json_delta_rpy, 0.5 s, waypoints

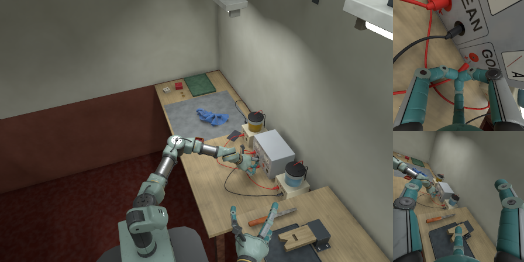R 395 -86 485, 61 79 -7, 79 -61 -1, 142, tips 0 -82 147, 71 41 147, -71 41 147. L 660 426 45, 67 0 -74, 74 0 67, 1, tips 0 7 130, 9 -4 133, -8 -3 133. Base. Camera 129 -494 1285, 17 73 -67, 95 -29 -8

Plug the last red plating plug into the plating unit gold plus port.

{"right": {"position": {"x": -0.2, "y": 0.1, "z": 0.1}, "rotation": {"roll": 0.1, "pitch": 0.0, "yaw": 0.0}}, "left": {"position": {"x": 17.5, "y": 0.1, "z": -0.3}, "rotation": {"roll": 0.0, "pitch": -0.8, "yaw": 0.1}, "grip": 0.00, "thumb": {"thumb_x": 0.0, "thumb_y": -2.9, "thumb_z": -1.4}, "index": {"index_x": -9.4, "index_y": 3.9, "index_z": -6.8}, "middle": {"middle_x": 10.5, "middle_y": 4.5, "middle_z": -7.8}}}
